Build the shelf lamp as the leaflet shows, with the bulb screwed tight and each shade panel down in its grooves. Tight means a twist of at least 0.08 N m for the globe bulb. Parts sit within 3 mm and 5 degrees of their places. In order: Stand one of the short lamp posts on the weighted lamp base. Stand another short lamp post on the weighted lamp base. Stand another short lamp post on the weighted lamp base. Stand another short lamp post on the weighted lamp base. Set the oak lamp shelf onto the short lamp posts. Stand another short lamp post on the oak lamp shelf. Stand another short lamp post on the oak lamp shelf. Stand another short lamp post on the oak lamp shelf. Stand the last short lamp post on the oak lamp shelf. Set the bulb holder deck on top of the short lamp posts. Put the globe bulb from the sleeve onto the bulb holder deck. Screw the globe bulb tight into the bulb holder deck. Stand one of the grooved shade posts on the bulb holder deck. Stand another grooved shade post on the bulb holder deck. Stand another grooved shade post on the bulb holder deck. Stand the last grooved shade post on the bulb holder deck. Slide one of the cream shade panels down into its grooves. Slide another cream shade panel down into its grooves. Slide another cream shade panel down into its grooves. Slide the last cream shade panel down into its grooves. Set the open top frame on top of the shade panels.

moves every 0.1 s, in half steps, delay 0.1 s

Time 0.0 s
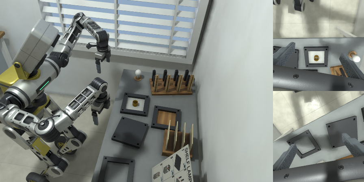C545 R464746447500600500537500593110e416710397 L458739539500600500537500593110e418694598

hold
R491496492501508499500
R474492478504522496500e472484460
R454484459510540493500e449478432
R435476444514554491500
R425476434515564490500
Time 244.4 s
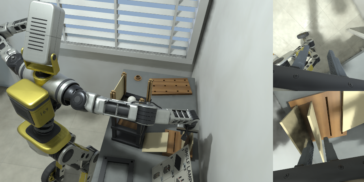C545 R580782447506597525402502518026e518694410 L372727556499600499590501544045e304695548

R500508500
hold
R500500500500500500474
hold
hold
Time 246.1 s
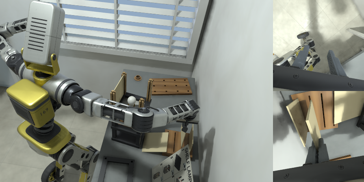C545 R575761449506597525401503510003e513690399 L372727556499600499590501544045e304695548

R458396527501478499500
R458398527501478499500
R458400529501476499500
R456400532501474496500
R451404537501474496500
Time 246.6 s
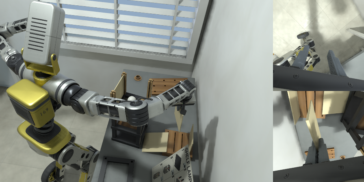C545 R564735456503596527401506489003e507676396 L372727556499600499590501544045e305695548

R450406541504472496500
R449410545506468497500
R446414548507466496500
R442420552506466494500
R439422558508464494500
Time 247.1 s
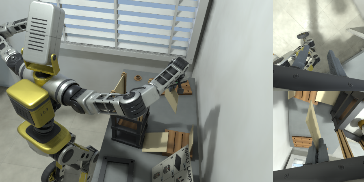C545 R549708469499595531409512460003e502664399 L372727556499600499590501544045e305695548

R438426562508462494500
R437430564510462493500
R435432565511460494500
R437434567511460494500
R437436567511460494500
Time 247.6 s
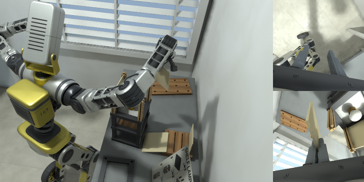C545 R532689485492593537430521432003e499655406 L372727556499600500590501544045e305695548

R428440556504458496500
R417444529492454500500e490468546
R418456494476456505500e487470543
R428478457462464508500
R450498448465478508500
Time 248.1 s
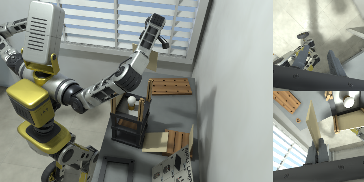C545 R512675492480595523461514409003e495647417 L372727556499600499590501544045e304695548

R476516467479490505500
R494522489
hold
hold
hold
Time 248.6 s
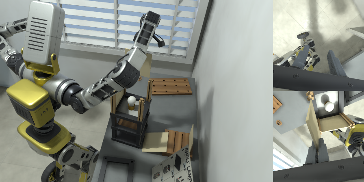C545 R507678486476597509468500405003e495647417 L372727556499600499590501544045e304695548

R501502499
R503506500
R504510501
R504510504499500501500
R503510503
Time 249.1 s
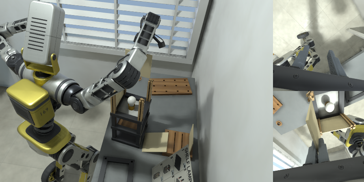C545 R507679486476597508468500405003e495647417 L372727556499600499590501544045e304695548

R501510501
R500512500
R499512499
R500510500
R500510500
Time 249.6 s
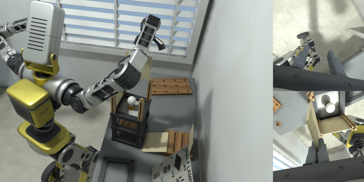C545 R508683486475597508468500405003e496648417 L372727556499600499590501544045e304695548

R500512500
R500510500
R500506500
hold
hold
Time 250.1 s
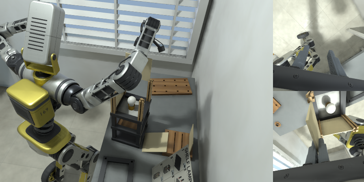C545 R508685486475597508468500405003e497649416 L372727556499600499590501544045e304695548

hold
R500514500500502500509
R500530500
R500548500500500500500
R500560500
R501568499e519528485
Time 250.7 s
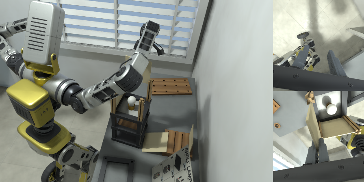C545 R507693486476597508467500406004e499651414 L372727556499600499590501544045e304695548

R500570500500500500509
R500570500
R500568500
R500562500
R500552500
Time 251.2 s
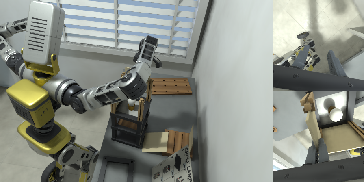C545 R508711486476597508467500405004e503658412 L372727556499600499590501544045e304695548

R500538500
R500526500
R500520500
R500516500500500500518
R500510500
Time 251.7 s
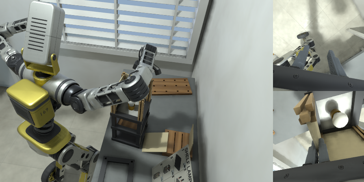C545 R508720486476597508467500406004e505659412 L372727556499600499590501544045e304695548

hold
hold
hold
hold
R500480500
R500458500
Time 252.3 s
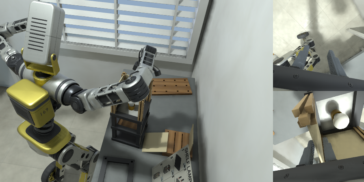C545 R508721486475597508467499406022e505660412 L372727556499600499590501544045e304695548

R500440500
R506432497501496499500e490486499
R533436482505482491500e495498490
R563444466508464486500e502510483
R585458454511452480500e508522480
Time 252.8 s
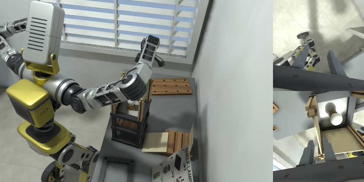C545 R514703483480598509480505402022e503658410 L372727556500600499590501544045e304695548

R595476449511446477500e512530476
R595512449511446477500
R589544455511450477504
R578574461508456480500
R567588467508462483500
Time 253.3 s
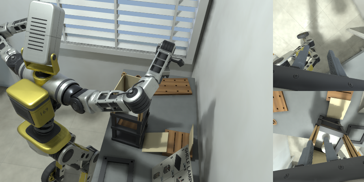C545 R538708471494599513527514405026e508670402 L372727556500600499590501544045e304695548

R559594470507466484500
R557594472507468484500
R557594472508468486500
R557594472508468486500
R557594472507468484500
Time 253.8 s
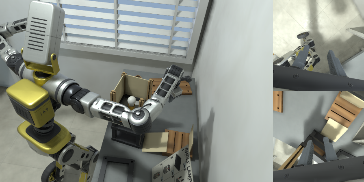C545 R554733463502598520557515419026e511694395 L372727556500600499590501544045e304695548

R556592473507466484500e501614501
R559592473507466484500e493580499
R563588466507464484500e493558502
R570578464508460483500
R577566463511456480500
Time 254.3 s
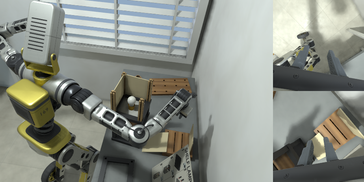C545 R570757455507596529582511444026e510716395 L372727556500600499590501544045e304695548

R580554460511454480500
R581542461509454479500
R571528466509460481500
R556520473508468486500
R535510484504480490500
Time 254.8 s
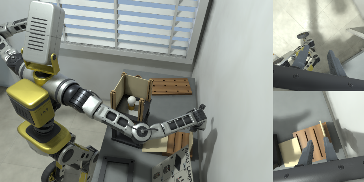C545 R587767447508591540597501476026e513720403 L372727556500600499590501544045e304695548

hold
hold
hold
hold
R501516501
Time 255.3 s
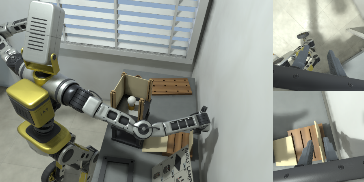C545 R590768446509591541598498482026e515721408 L372727556499600499590501544045e304695548

R501534501501502499500
R500550500
R500554500
R499552501
R501540501
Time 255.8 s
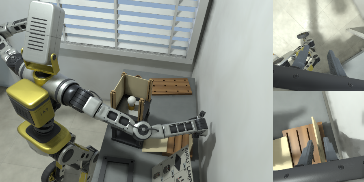C545 R590780446510590542598498481026e514725410 L372727556499600499590501544045e304695548

R500522500
hold
hold
R501498499500500500474
hold
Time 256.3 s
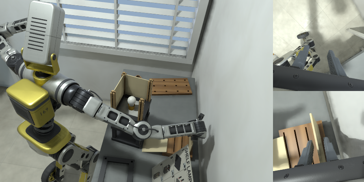C545 R590783446510590541598498481021e514726411 L372727556499600499590501544045e304695548

hold
hold
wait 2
R500480500
R500460500
R501442499
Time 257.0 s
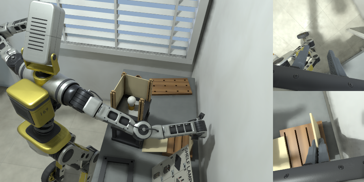C545 R590780446510591541598498482003e514726411 L372727556499600499590501544045e304695548

R499432501
R483420503500492500500e496474469
R465412502500484500500e490472458
R455406504500480500500
R452402504501480501500
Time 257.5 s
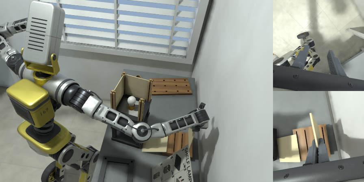C545 R585758446506591542599497490003e513717401 L372727556499600499590501544045e304695548

R451402506501480501500
R449404504501478501500
R446404504499476501500
R444404504499476501500
R441406504501476501500
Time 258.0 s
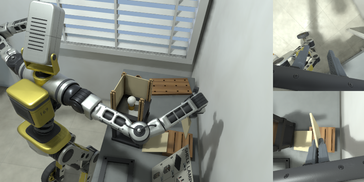C545 R573734447498591542600498508003e512708395 L372727556499600499590501544045e304695548

R441408504501474501500
R438408504501474501500
R435408505500472500500
R434412506500472500500
R432412505500470503500
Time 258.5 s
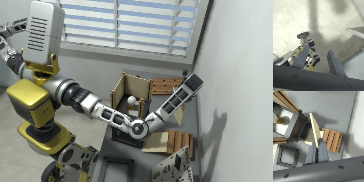C545 R554708449488591540594498534003e511698394 L372727556499600499590501544045e304695548

R429414505500470503500e480422486
R429416505500470500500e471410484
R428416503501470501500e464410485
R427418505501468501500e460406493
R427420505501468501500e452404498
